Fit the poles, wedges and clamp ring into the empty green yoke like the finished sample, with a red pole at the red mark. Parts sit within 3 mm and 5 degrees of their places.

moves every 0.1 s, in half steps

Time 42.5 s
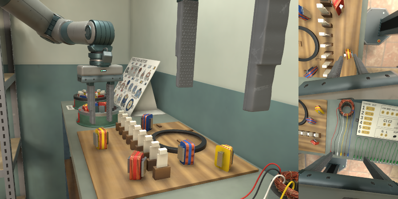C512 R518515323500600500536500407128e521457239 L462559434500600500415500448044e405485496

hold
L497516498
L495532494500502497500
L495542494
L497536498
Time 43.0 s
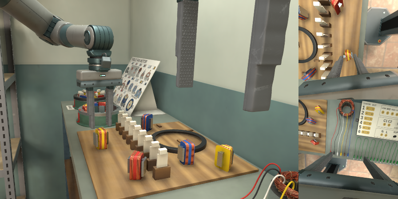C512 R518515323500600500536500407128e521457239 L462564433500600500414500449044e405487495

L498526499
L500514500500500500460
L498506499500500500460
L498500499500500500469
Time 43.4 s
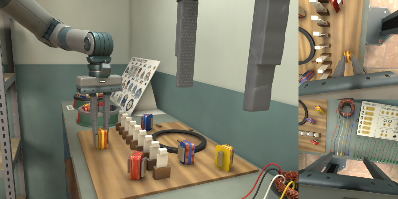C512 R518515323500600500536500407128e521457239 L462567433500600500414500449024e404489495

hold
L498496499
L498482499
L498462503
L498432522500498500500
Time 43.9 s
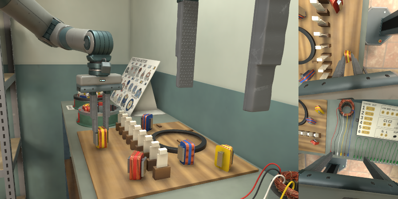C512 R518515323500600500536500407128e521457239 L462565433500600500414500449024e404488495

L496412548500496500500
L493414581500494500500
L491430609500490500500
L488456633500488500500
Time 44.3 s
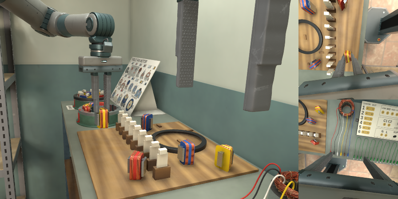C512 R518515323500600500536500407128e521457239 L461552445500600499416500446024e397477500

L488476645501486498500
L489490651501486498500
L488494653503484500500
L488494653503484500500
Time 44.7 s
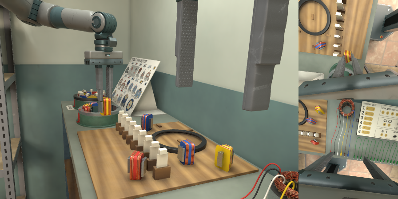C512 R518515323500600500536500407128e521457238 L460550471500600499421500439024e382468503

L488492653503484500500
L489492651501484498500e469468504
L488492653503484500500
L489494651503486500500
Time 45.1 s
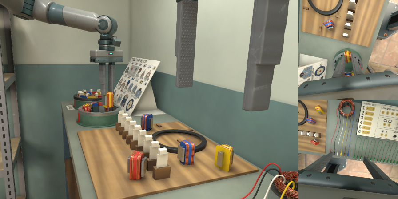C512 R518515323500600500536500407128e521457238 L458549498500600499427500431024e375463504

L488496645503488500500
L492500625501490498500
L492502598501492498500
L496502558
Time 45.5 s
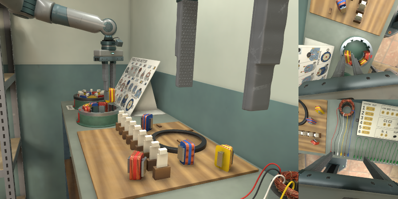C512 R518515323500600500536500407128e521457239 L456550521501600499432500427024e375462504

hold
L499496502
L498494496502500501500
hold
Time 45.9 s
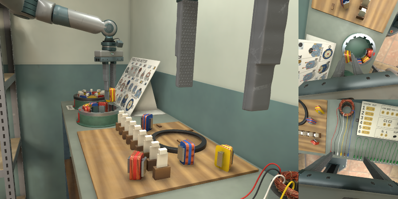C512 R518515323500600500536500407128e521457238 L456550525500600500432500426024e375463504

hold
L500512497
L501528498503500500500
L500542497
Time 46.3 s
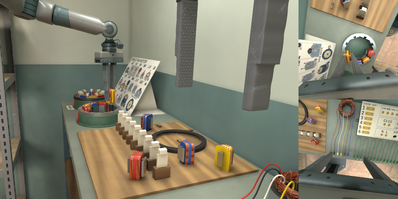C512 R518515323500600500536500407128e521457239 L456553525500600500432500426024e376464504

L500542497
L500544497
L498546496
L500546497
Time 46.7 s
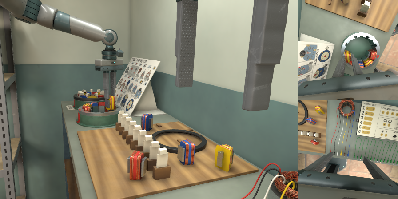C512 R518515323500600500536500407128e521457239 L456561525500600501432500426024e378467504

L498544499
L498530499
L498516499
L498506499
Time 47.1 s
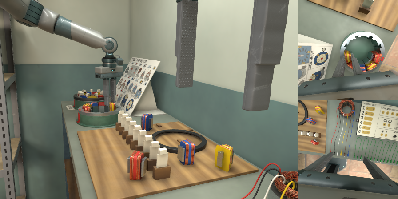C512 R518515323500600500536500407128e521457239 L456568525500600501432500426024e379470503

hold
hold
L498498499500500500513
hold
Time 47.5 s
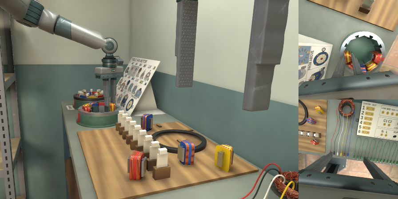C512 R518515323500600500536500407128e521457239 L456568525500600500432500426037e379470503

hold
L500498497
L498494496
L498476496
L501456493
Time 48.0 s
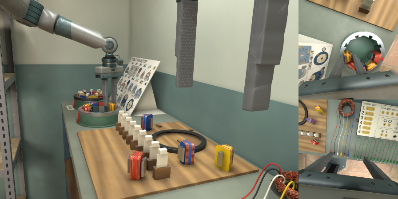C512 R518515323500600500536500407128e521457239 L456567525500600501432500426037e379470503

L517442468500502500500
L536444437500504500507
L558456406500508500500e537498501
L568470386500510500500
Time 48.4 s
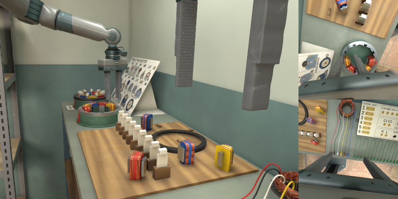C512 R518515323500600500536500407128e521457239 L463558514500600501430501428044e380468503

L577484375500512500500
L576492372499514502500
L576498369499514502500
L576500369499514502500
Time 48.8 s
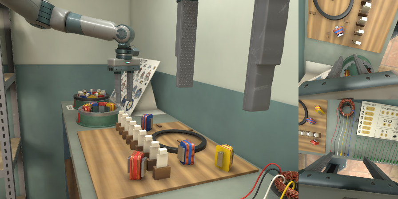C512 R518515323500600500536500407128e521457239 L475557495500600501425500433044e392472502

L579500369500514500500
L578500370500516500500e600532472
L578500370498516499500e605530465
L576500369498516499500e607528459
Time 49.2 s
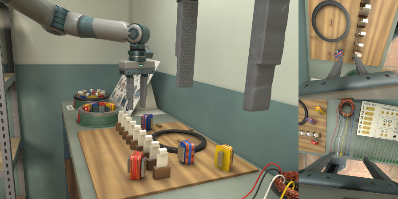C512 R518515323500600500536500407128e521457239 L491558470500600501419500441044e409478498

L576500369498516499500
L576502369500516500500
L578502370500514500500
L578502370500514500500
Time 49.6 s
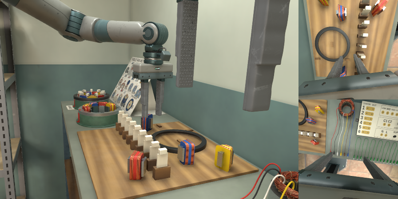C512 R518515323500600500536500407128e521457239 L505558447500600500414500449044e428483489

L576500372498514499500
L576502372498514499500
L576502372498512499500e606512412
L574502375500512500500
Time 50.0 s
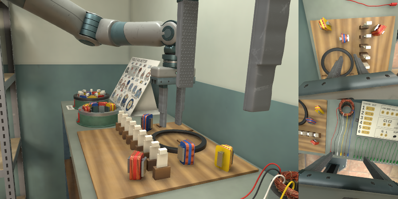C512 R518515323500600500536500407128e521457239 L518559425499600500410499456044e446487475

L562500394501510498500
L548500416
L528500451500504497500
hold
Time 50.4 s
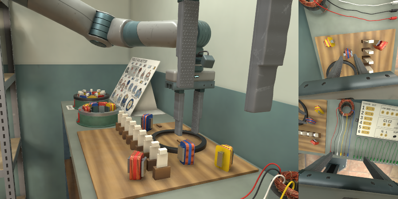C512 R518515323500600500536500407128e521457239 L527559411500600501408500460044e459487462

hold
L497498500
hold
hold
hold
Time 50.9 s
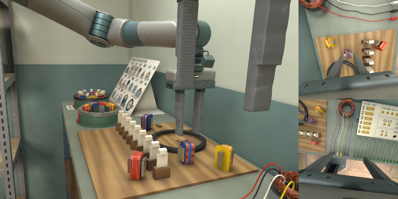C512 R518515323500600500536500407128e521457238 L527559411500600500408500460044e459487462

L496498502
hold
hold
hold
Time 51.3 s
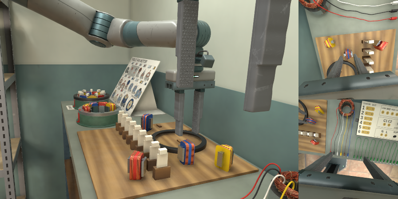C512 R518515323500600500536500407128e521457238 L527559411500600500408500460044e459487462

hold
L496516499
L497532498
L497542498
L498538499500500500500
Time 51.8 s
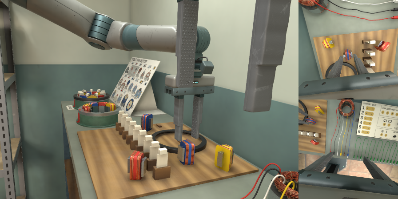C512 R518515323500600500536500407128e521457238 L526564411500600500408500460044e458490461

L498524499
L497514500500500500460
L497504500500500500460
L497502500500500500473
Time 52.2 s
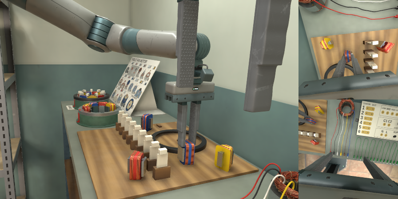C512 R518515323500600500536500407128e521457238 L527567410500600500408500460024e458491460

hold
L497498500
L497484500
L495462504
L486430522500502500500
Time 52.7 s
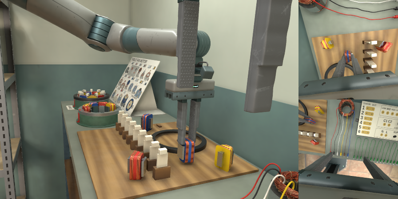C512 R518515323500600500536500407128e521457238 L526564411500600500408500460024e458491461

L470408545
L451408576500504500500
L434422601500506500500e434452588
L421446621500508500500e414458595
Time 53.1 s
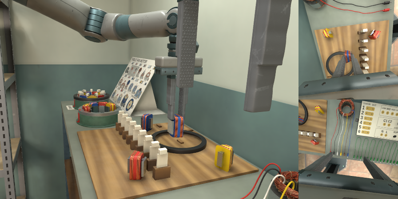C512 R518515323500600500536501407128e521457238 L518550424500600500407500463024e451483472

L415464632500510500500e399464594
L412476637499510502500e391468588
L413478638499510502500
L413478635500510500500
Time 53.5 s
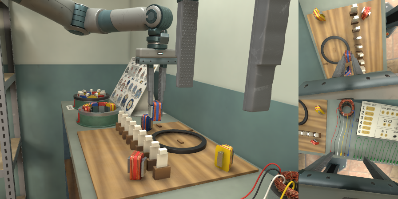C512 R518515323500600500536500407128e521457238 L503546448500600500405500468024e432477488

L413482635500512500500
L413486635500512500500
L412492637502512501500
L412494637503512500500
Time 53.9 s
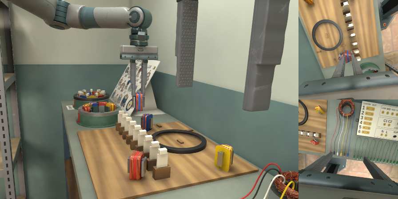C512 R518515323500600500536500407128e521457238 L488544471500600500403500475024e411472499

L413496635503512500500
L413502635502510501500
L414508633500510500500e408466517
L414516633500510500500
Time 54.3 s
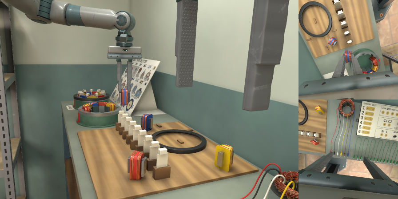C512 R518515323500600500536500407128e521457238 L474546495500600499402500482024e392467503

L417520630503508500500
L426520612503506500500
L441516589503506500500
L465506551
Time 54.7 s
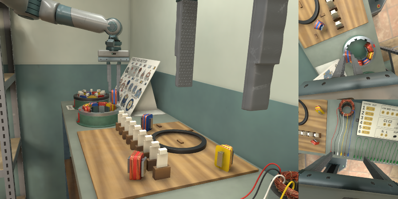C512 R518515323500600500536500407128e521457238 L462550514500600500401500486024e380463504

L483500522
hold
hold
hold
hold
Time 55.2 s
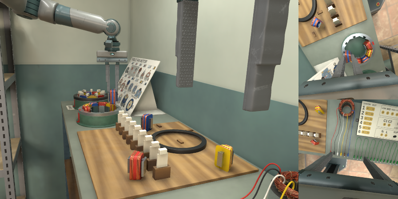C512 R518515323500600500536500407128e521457238 L460550516500600500401500487024e378463504

hold
L501494496
L502494494
hold
hold
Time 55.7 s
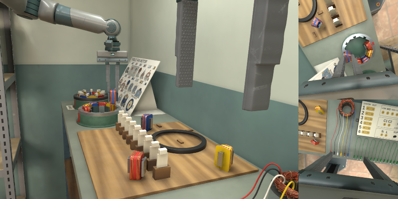C512 R518515323500600500536500407128e521457239 L461550516500600500401500487024e378463504

hold
L500510497
L500526497
L500540497
L500542497
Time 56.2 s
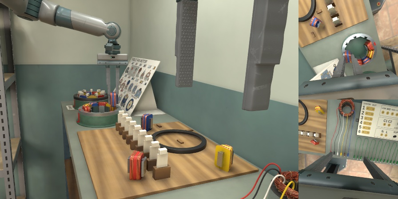C512 R518515323500600500536500407128e521457239 L461554516500600500401500487024e379464504

L497544498
L497546498
L497546498
L498542496
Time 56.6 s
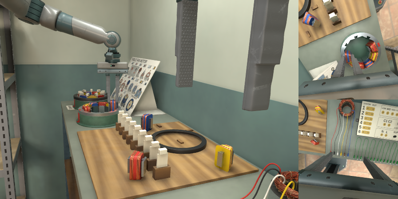C512 R518515323500600500536500407128e521457239 L461563516500600500401500487024e381468503

L500530497
L500518497
L500506497
hold
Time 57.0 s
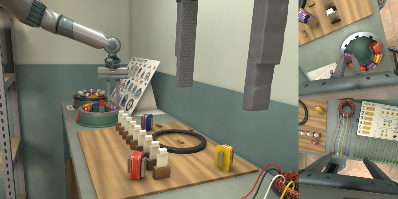C512 R518515323500600500536500407128e521457239 L461568516500600500401500487024e382470503

hold
L498500499500500500513
hold
hold
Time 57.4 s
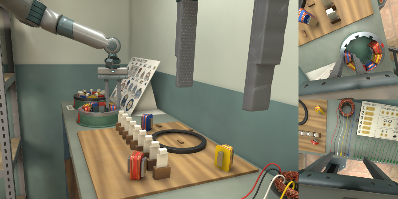C512 R518515323500600500536500407128e521457238 L461568516500600500401500487037e382470503

hold
L498484496
L498464496
L504446478
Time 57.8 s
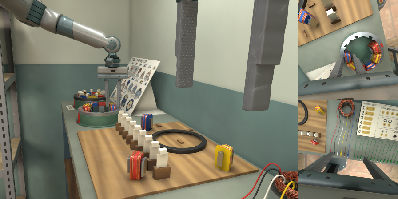C512 R518515323500600500536500407128e521457239 L461566515500600500401500487037e382469503

L513440444500504500500
L523448402500508500507e513488503
L530462369500510500500e530498500
L537478351500512500500
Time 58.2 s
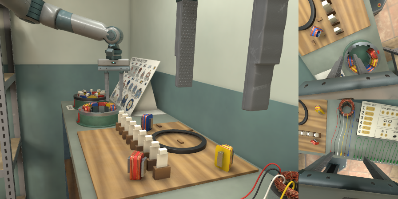C512 R518515323500600500536500407128e521457239 L465558502500600501400500490044e382467504

L537490344499514502500
L537498341499516502500
L537500341499516502500
L537502341499516502500
